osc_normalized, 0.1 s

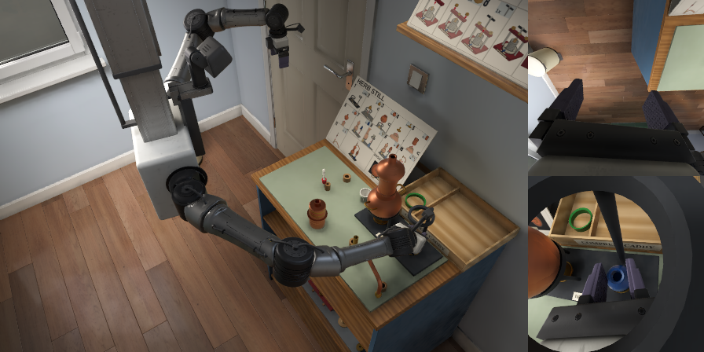R 692 -477 953, 68 38 -62, 48 -88 -1, 32. L 516 325 1190, 0 0 -100, 0 -100 0, 94. Base. Camera 78 -1116 2115, 15 67 -73, 95 -30 -8

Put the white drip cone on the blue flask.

[-0.048, -0.030, 0.000, 0.000, 0.000, 0.000, 0.32, 0.000, 0.000, 0.000, 0.000, 0.000, 0.000, -1.00, 0.000, 0.000, 0.000]
